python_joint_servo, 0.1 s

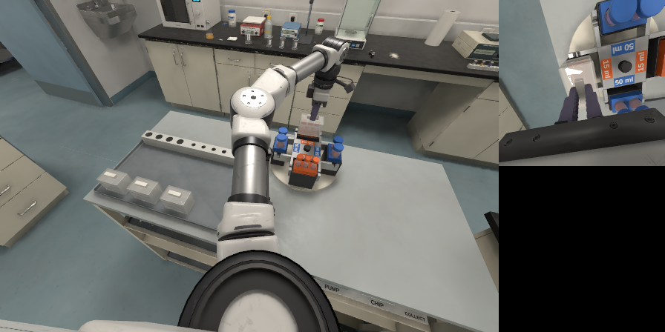R joints -12 100 93 53 80 94 57, 886 -170 172, 0 1 -100, -99 15 0, 13. Torso joints 672. Base. Head 6 50. Camera 247 8 610, 64 7 -77, 11 -99 0
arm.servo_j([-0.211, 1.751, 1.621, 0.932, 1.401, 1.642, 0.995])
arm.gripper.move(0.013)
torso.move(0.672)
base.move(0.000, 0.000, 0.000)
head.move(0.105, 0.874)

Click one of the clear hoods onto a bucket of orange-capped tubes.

arm.servo_j([-0.214, 1.733, 1.629, 0.941, 1.409, 1.623, 0.991])
arm.gripper.move(0.000)
